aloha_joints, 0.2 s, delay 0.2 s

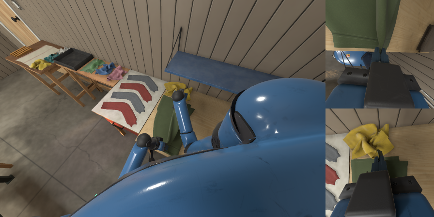R joints 11 1 113 -25 -77 30, 526 -400 163, 47 -52 -71, -71 -70 4, 3. L joints -50 -9 117 26 -92 10, 229 -115 97, -17 -48 -86, -66 -60 46, 7. Torso joints 705. Base. Head -25 58. Camera 92 -30 836, 48 -22 -85, -42 -91 0
[-0.871, -0.158, 2.050, 0.455, -1.602, 0.177, 0.07, 0.200, 0.016, 1.977, -0.435, -1.345, 0.530, 0.03, 0.705, 0.000, 0.000, 0.000, -0.437, 1.013]

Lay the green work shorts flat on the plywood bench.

[-0.763, -0.155, 1.984, 0.555, -1.593, 0.044, 0.08, 0.066, 0.135, 1.765, -0.628, -1.426, 0.678, 0.06, 0.705, 0.000, 0.000, 0.000, -0.437, 1.013]
